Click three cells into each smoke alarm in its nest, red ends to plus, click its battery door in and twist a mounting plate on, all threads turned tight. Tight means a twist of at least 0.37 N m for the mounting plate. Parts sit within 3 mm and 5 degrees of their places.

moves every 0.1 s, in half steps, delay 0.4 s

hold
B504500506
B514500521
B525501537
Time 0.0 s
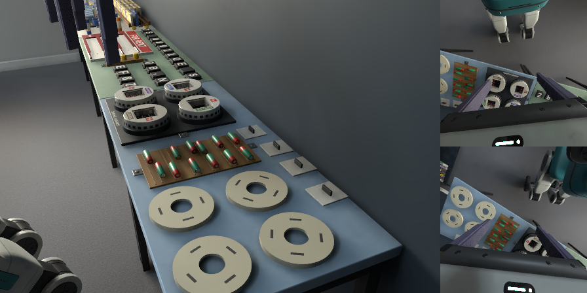C530 R440551422500600500428500569128e421497351 L404553492500600500427500569128e341498531

R503502507 B529501543
L500502504 B525501537
B514500521
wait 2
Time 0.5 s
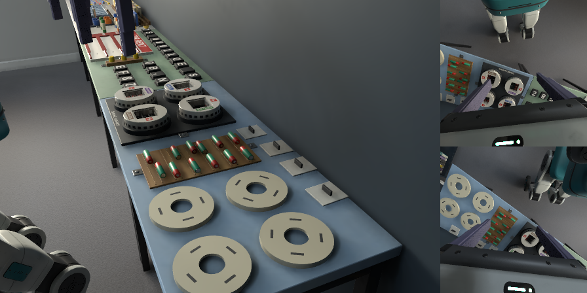C530 R447551440500600500421500562128e434497366 L404553506500600500421500562128e338498538

hold
L502500501
hold
hold
hold
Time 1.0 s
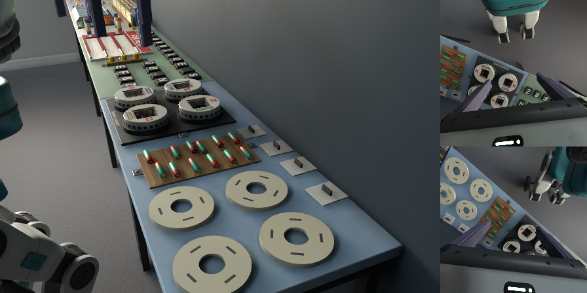C530 R448551446500600500419500559128e439497373 L404553510500600500419500559128e336498541

hold
R504502498500502500500
R508502495502506501500
R514504492504508500500
R518506490506510501500e499518483
R522510487505514503500
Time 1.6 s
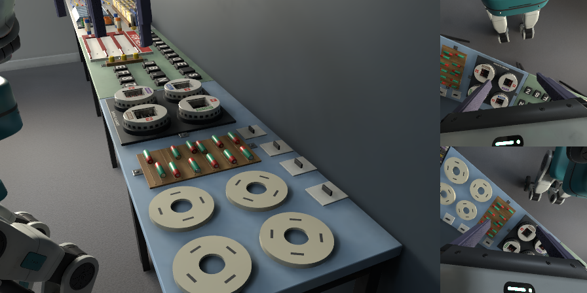C530 R449551446500600500420500559128e439497373 L404553510500600500419500559128e336498541

R524514487505516503500
R525518485507518504500
R529520482508520502500
R531524483509520505500
R529530487508520507500e507546481
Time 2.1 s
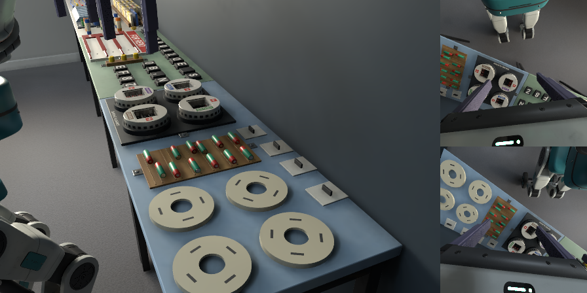C530 R454554443498600505427495568128e440503368 L404553510500600500419500559128e336498541

R528536489508520507500e514556485
R527540493505518508500e516554489
R524544498505518508500e517554494
R521546503502516508500e520554498
R521548508502514508500e523554504
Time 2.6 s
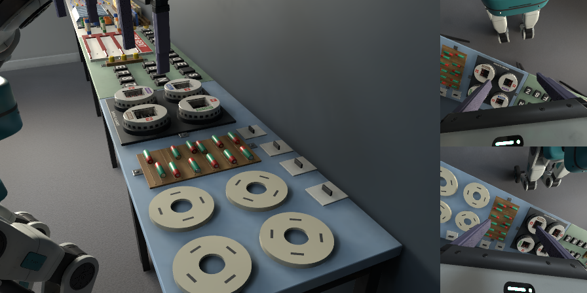C530 R462561439494599514442485580128e441516362 L404553510500600500419500559128e336498541

R518550513500512507500e524550510
R515548518499510506500e526544515
R513546522497508505500e529540522
R512542523496506502500e530536525
R512538526493504500500e529524526
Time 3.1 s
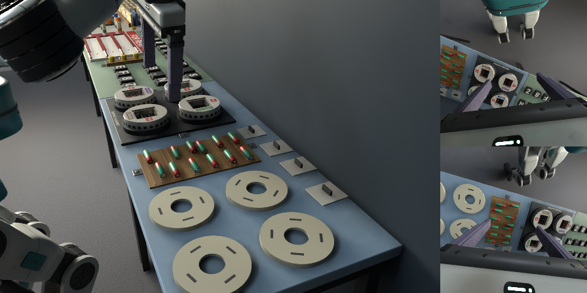C530 R468574441488598519456478587128e447531362 L404552510500600500419500559128e336498541

R512536526492502498500e527516528
R512534523492502498500e525516529
R513526522491502495500
R514520520492502493500
R513518517491502492500
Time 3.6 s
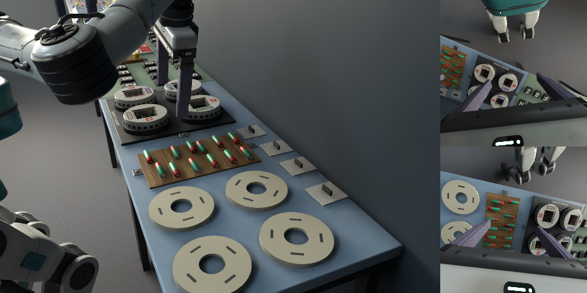C530 R472586447487598514461482590128e454539370 L404553510500600500419500559128e336498541

R515516514491502492500e516496524
R516512512492502493500e513492522
R514508508493502491500e511498521
R512506507493502491500e508492514 Le498502499
R510502506495500492500e506488513
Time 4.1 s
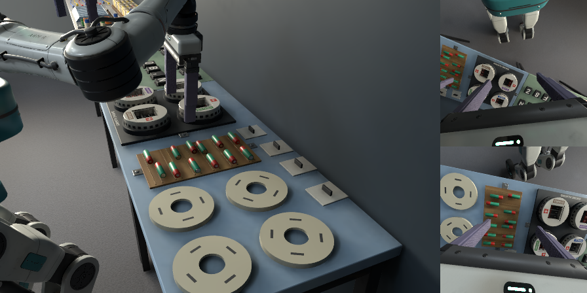C530 R475592452493600506462492592128e460540378 L404552510500600500419500559128e336498541

R513500505497502493500e504488512
R511502502496502495500e502492508
Re501496505
hold
hold
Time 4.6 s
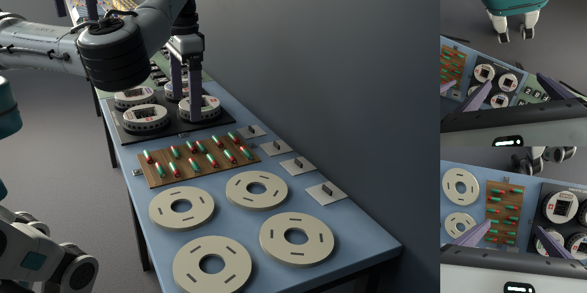C530 R479593454499600501463499593128e463539381 L404553510500600500419500559128e336497541

R500522500500500500460 L473500510
R500548500500500500460 L445500521
R497570501500500500460 L420500532
R497582501 L406500537
R500572500501500498460 L399500537
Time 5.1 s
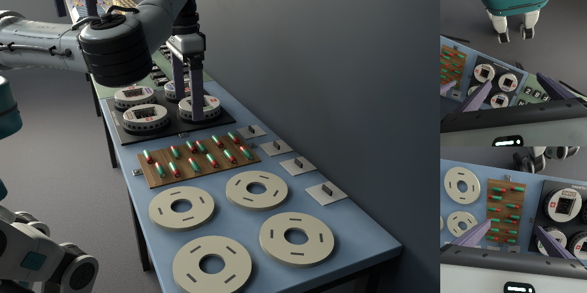C530 R479595454500600500463500593128e463538382 L402553511500600500419500559128e334497542

R500550500501500498464 L401500537e404508531
R500526500 L417500530
L438498521
R500500500 L468498511
hold
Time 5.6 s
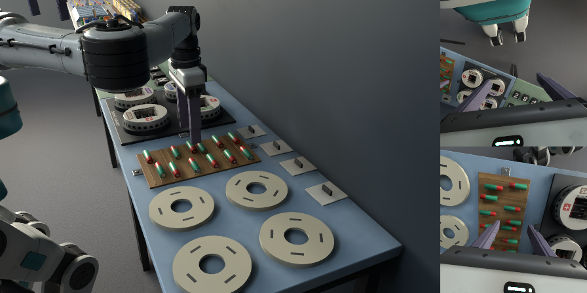C530 R479614454500600500463500593060e462541381 L377553521501600500419500559128e310499554

L500500500
hold
R500502500
R501520498
R504536498500498500500
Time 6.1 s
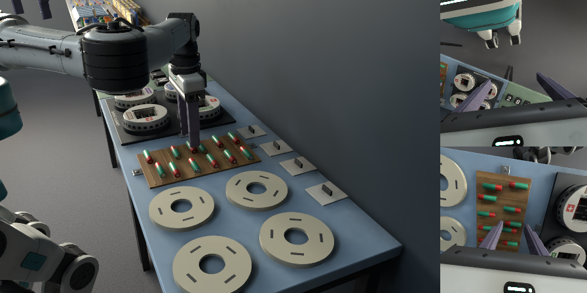C530 R479615454500600500463500593060e462541381 L368553523500600500419500559128e302501556

R503528499
R501514498
R500504500
hold
R500500500502500501460
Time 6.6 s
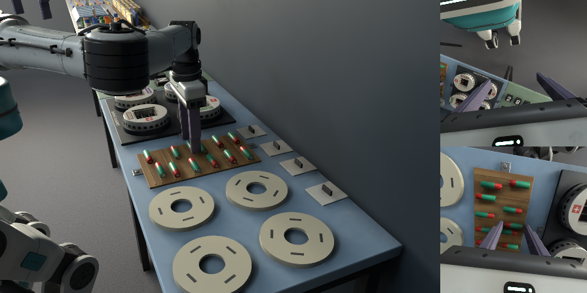C530 R479620454500600500462500593060e463541382 L368553524500600500419500559128e303501556

R500500500502500501460
R500500500500500500460
R500500500498500499460
R500496500500500500490
R496480502500500500490
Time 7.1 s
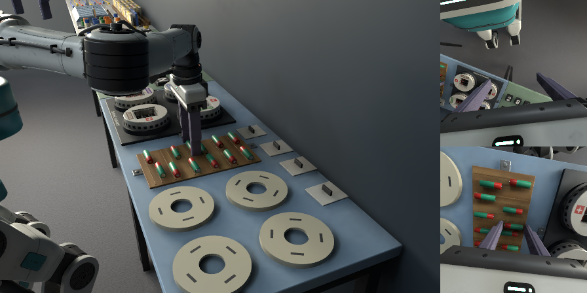C530 R479621454500600501462499593050e462542381 L368553524500600500419500559128e303501556

R490462508500500500490
R470458531e511484521 Le500498500
R449464554
R439468564
R434474568
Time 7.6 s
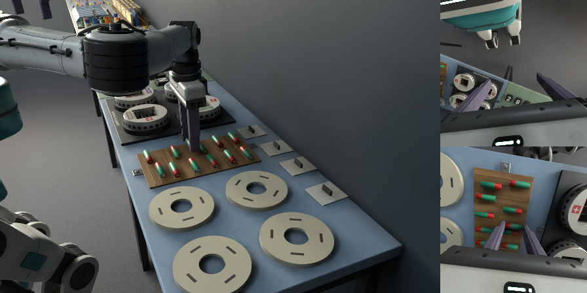C530 R478615456500600501463500593049e463541381 L368553523500600500419500559128e303501556

R433482569
R433488569e520478575
R431494568e515476584
R435498566e511480583
R447500554e506488569
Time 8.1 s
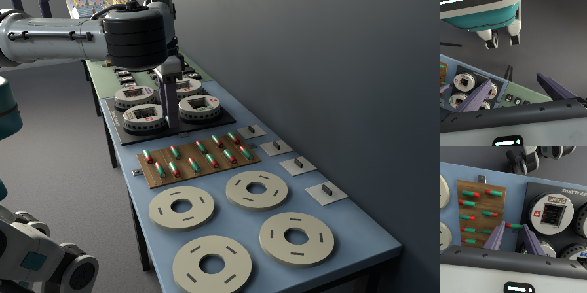C530 R462608472501600500462500593049e469536397 L368553524500600500419500559128e303500556

R463502538e502492548
R480502521
R494500506
hold
hold
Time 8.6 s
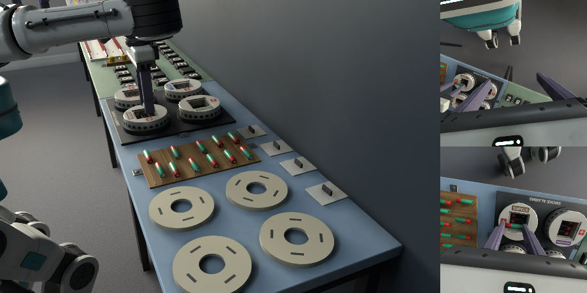C530 R446608488500600500462500593049e471531417 L368553524500600500419500559128e303501556

R501510498
R504520498
R503518499
R500510500500500500510
R500504500500500500506
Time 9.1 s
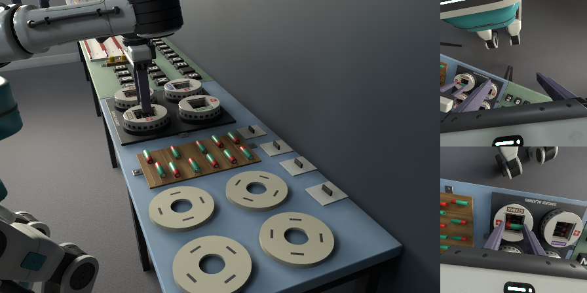C530 R446608488500600500462500593049e471531418 L368553524500600500419500559128e303501556

hold
hold
hold
hold
hold
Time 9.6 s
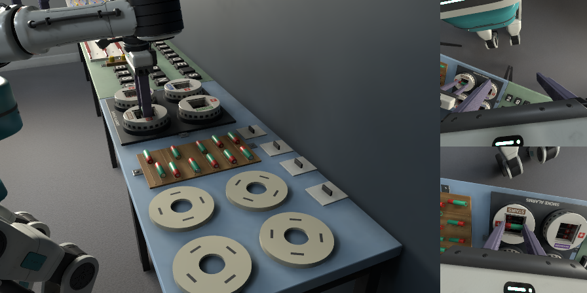C530 R446611488500600500462500593049e472532418 L368553524500600500419500559128e303501556

R500496500
R497494501500500500460
R497494501500500500460
R500498500500500500466
R500500500
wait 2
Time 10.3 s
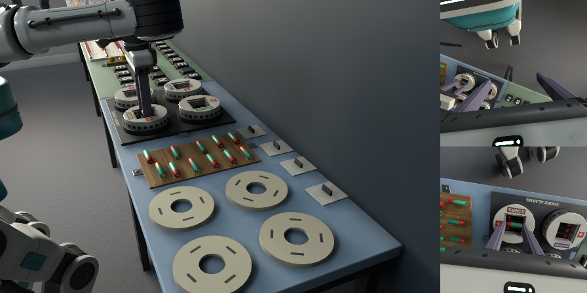C530 R446610488500600500462500593023e472532418 L368553524500600500419500559128e303501556

hold
hold
R500502500
R500508500
R500514500
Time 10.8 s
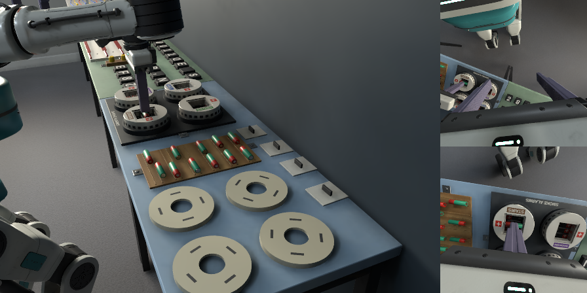C530 R446610488500600500463500593000e472532418 L368553524500600500419500559128e303501556

R500514500
R500514500
R500520500
R498522499
R498516499
hold
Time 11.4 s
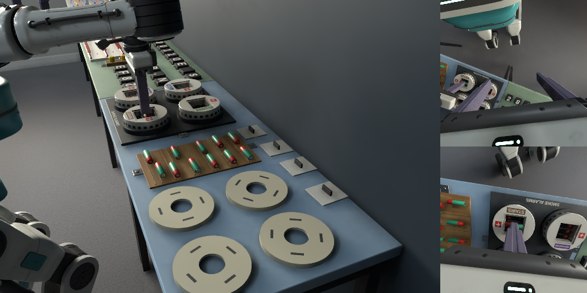C530 R446612488500600500463500593000e472533418 L368552523500600500419500559128e303501556

hold
R499492497
R500470493499504502500
R509466477500518500500
R517478459500532500519
R523492451502538501500
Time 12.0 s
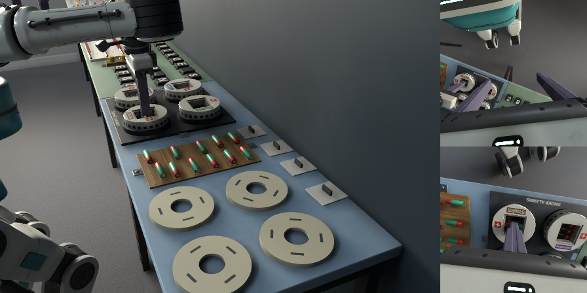C530 R446613488501600500462500593000e472533418 L368553523500600500419500559128e302501556

R521498450500538500500
R521500450500538500500
R521500450500538500500
R522502448499540502500
R523504451497538501500
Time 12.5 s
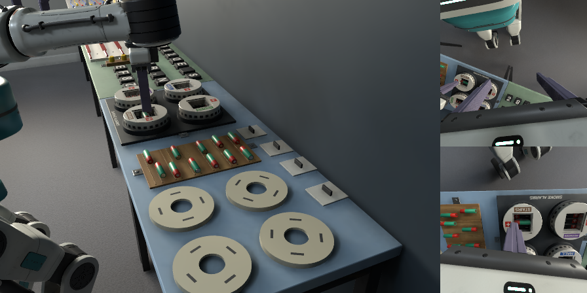C530 R450607479500600501486499599000e471533405 L368553524500600500419500559128e302501556

R523506451498538499500
R521506450500538500500
R521508450500538500500
R521508450498538499500
R523510451498538499500
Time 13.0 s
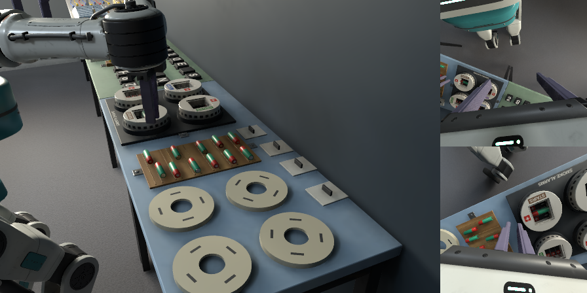C530 R456608465500600500523500597019e466538389 L368553524500600500419500559128e302501556

R523510451500538500500
R521510450500538500500
R521510450500538500500
R521512450500538500500e463522461
R521512450498538499500
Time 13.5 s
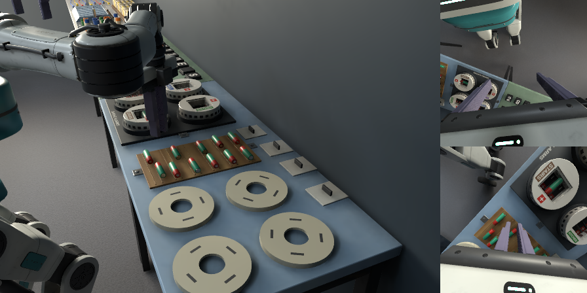C530 R462610451500600500557500582019e458542374 L368553524500600500419500559128e302501556

R523510451498538499500
R520510451499538502500
R517508459500532500500
R513506470498522499500
R506504485498512499500
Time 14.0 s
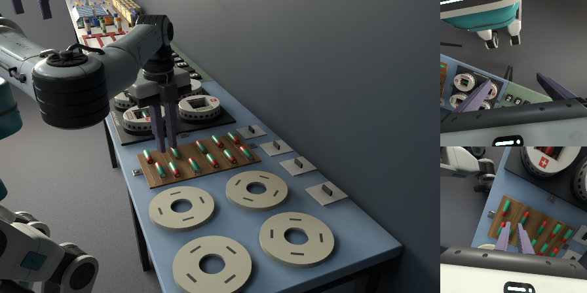C530 R468613437500600500583500556019e448547363 L368553523500600500419500559128e302500556

hold
R500500500
hold
R500502500
R501518498500498500500
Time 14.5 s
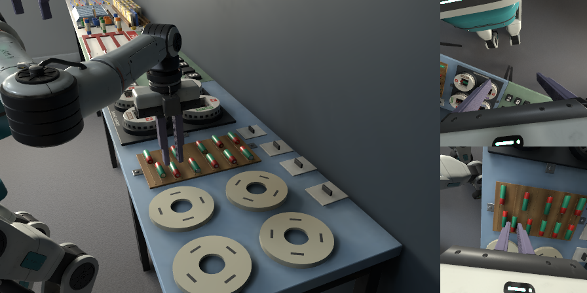C530 R471615429500600500593500537019e443548359 L368553524500600500419500559128e302500556

R501534498
R503528499
R502512501
hold
hold
R500500500500500500481
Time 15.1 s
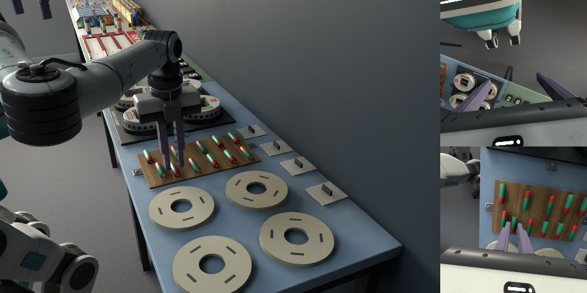C530 R471619428500600500593500538019e444548359 L368553524500600500419500559128e303500556

hold
hold
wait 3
R499496502
R498478508
R493460519e511506509
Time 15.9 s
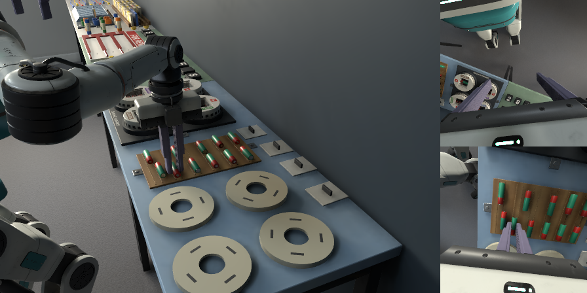C530 R471620429500600500593500538013e444548359 L368553524500600500419500559128e303500556

R482464550
R472474581
R467480594
R466480596
R468480597
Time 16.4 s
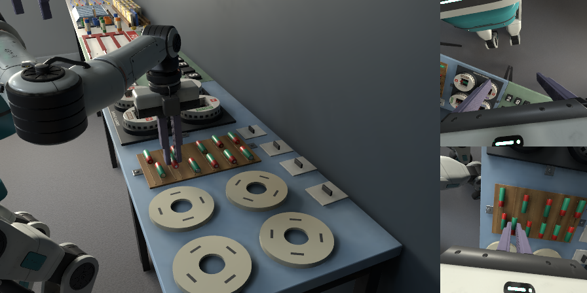C530 R469614434500600500593500537013e447548362 L368553523500600500419500559128e303500556

R468482597
R468486597
R465490598
R465494598e526468604
R469498595e517470601
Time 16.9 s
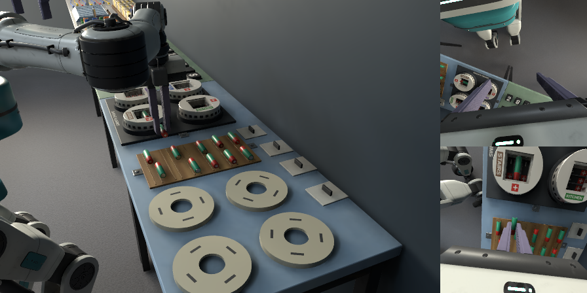C530 R460608461500600499593500538013e465538386 L368553524500600500419500559128e303500556

R474500578
R482502554
R490500529
R497500510
hold
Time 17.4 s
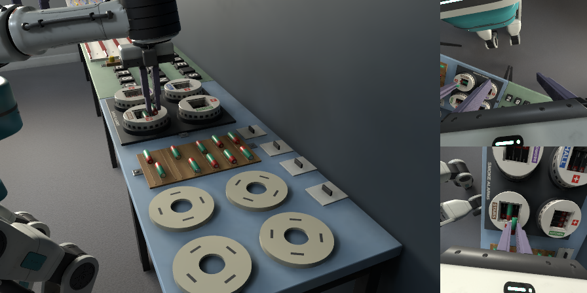C530 R451607486500600499593500537013e471531415 L368553524500600500419500559128e303501556

hold
hold
hold
R501500498
hold
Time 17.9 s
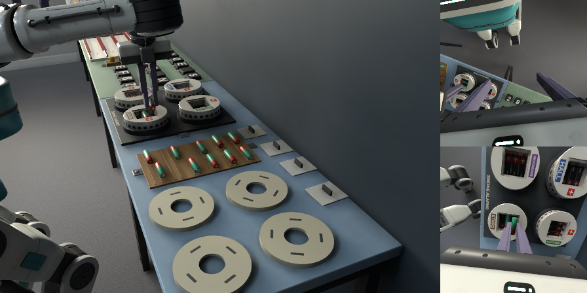C530 R450607490500600500593500538013e471530418 L368553524500600500419500559128e303501556

R501500498
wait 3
R500512500
R501522498500498500500
R501520498
R500512500502500501510
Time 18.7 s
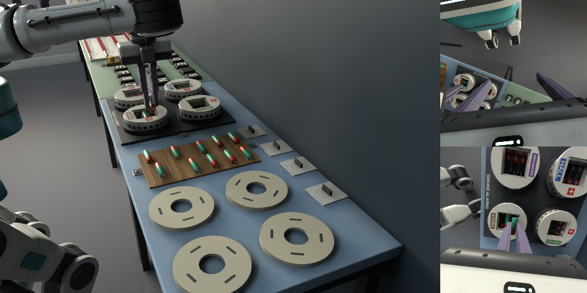C530 R450607490500600500593500538013e471530418 L368553524500600500419500559128e303501556

R500504500500500500506
R500500500500500500500
hold
hold
R497498498
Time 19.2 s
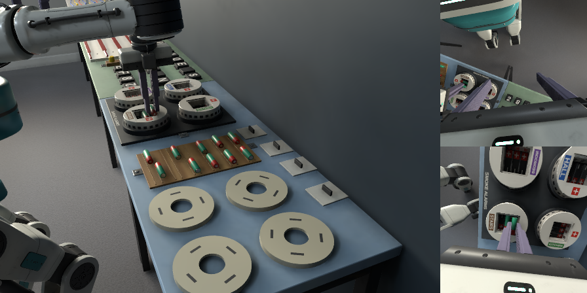C530 R450611489500600500592500538023e472532418 L368553524500600500419500559128e303501556

R494496499500500500481
R494496499
hold
hold
hold
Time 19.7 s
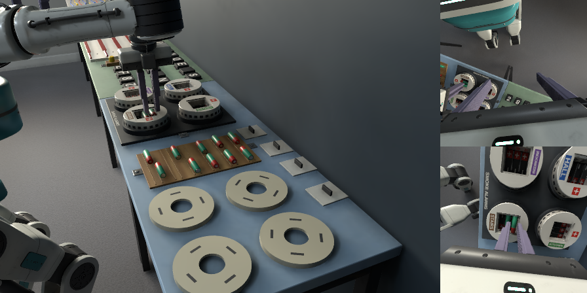C530 R450611489500600500592500538000e472532418 L368553524500600500419500559128e303501556

R502506501
R500514500
R500514500
R500514500
R500518500
R500518500
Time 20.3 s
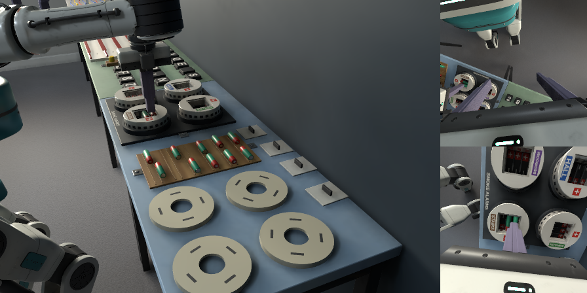C530 R450612489500600500592500538000e472532418 L368553523500600500419500559128e303501556

hold
R500514500
hold
hold
R498494499
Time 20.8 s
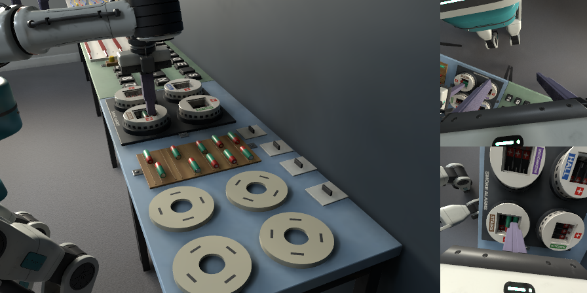C530 R450613489500600500592500538000e472533418 L368553523500600500419500559128e303501556

R499476495
R503468467
R505474433500500500526
R508486412
R510498406
R509508403
R507516402
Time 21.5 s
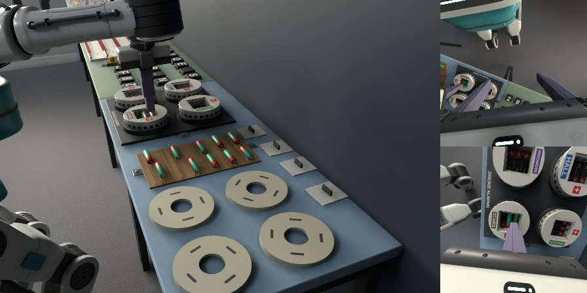C530 R450608484500600500592500538000e471532409 L368553524500600500419500559128e302501556

R507524402497502501500
R508528409
R506526427
R505520449
R504510474
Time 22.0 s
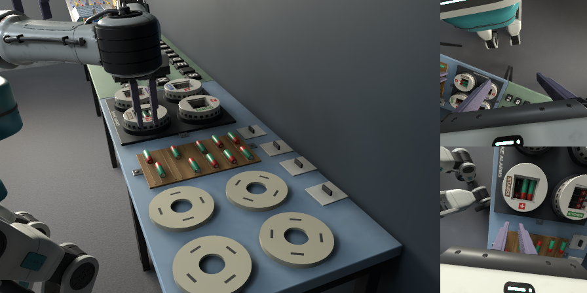C530 R452609458500600501592500538026e462540380 L368553524500600500419500559128e302501556

hold
R500500500
hold
hold
hold
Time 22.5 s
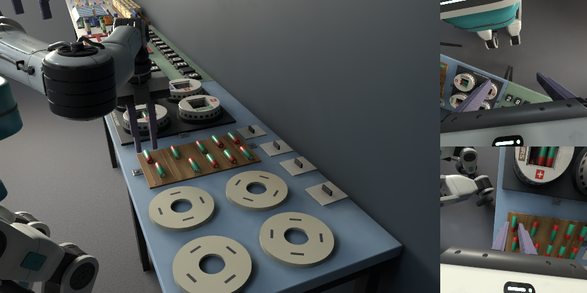C530 R454615443500600500593500538026e453544368 L368553524500600500419500559128e302501556

R502520501
R502536501500498500500
R500528500
R500512500
hold
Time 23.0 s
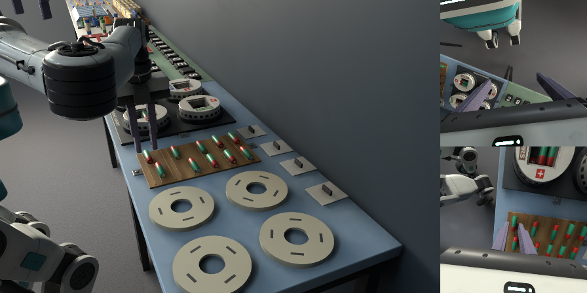C530 R454616443500600500593500537026e453544368 L368553524500600500419500559128e303501556

hold
R500500500501500498474
hold
hold
hold
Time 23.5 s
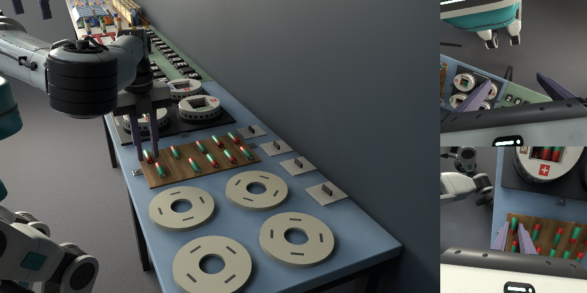C530 R454620443500600500592500538026e454544369 L368553524500600500419500559128e303501556

hold
hold
R499496502
R498476508
R495456520
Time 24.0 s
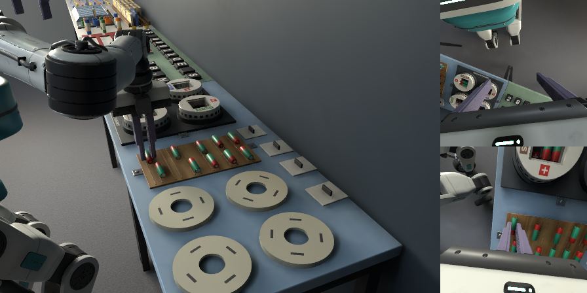C530 R454620443501600500592499538013e454544368 L368553524500600500419500559128e303501556

R486452555
R476460586499500502500
R472468602e562456614
R470476605
R471486604
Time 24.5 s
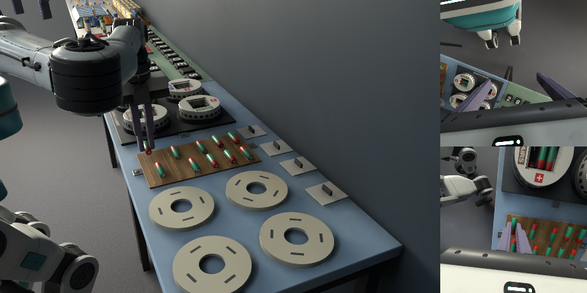C530 R452612449501600500592499538013e458542374 L368552523500600500419500559128e303501556

R470496601
R474500587
R481502563
R491500534
R498500511
